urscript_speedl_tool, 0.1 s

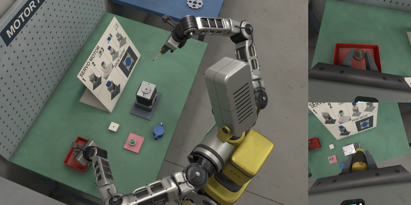R 89 1042 869, -36 91 21, 44 -3 90, 33. L -316 1379 506, -60 71 36, 52 0 86, 33. Base. Camera 1442, 3 87 49, 100 -4 0

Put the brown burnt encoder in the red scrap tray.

speedl(in_tool([0.000, 0.000, 0.000, 0.00, 0.00, 0.00]), a=5) # right
rq_move(201) # right
speedl(in_tool([-0.069, 0.001, 0.072, 0.00, 0.00, 0.00]), a=5) # left
rq_move(202) # left
set_base([0.000, 0.000, 0.00])
